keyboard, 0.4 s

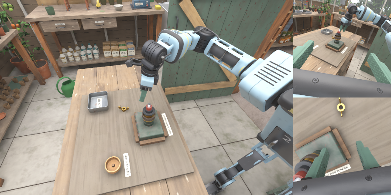R -16 462 477, -22 98 -2, 4 3 100, 56. L 310 312 -33, -57 7 82, 82 0 57, 110. Base. Camera 604, 0 71 70, 100 -1 0

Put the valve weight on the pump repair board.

R> d45 r37 s42 q4 j14
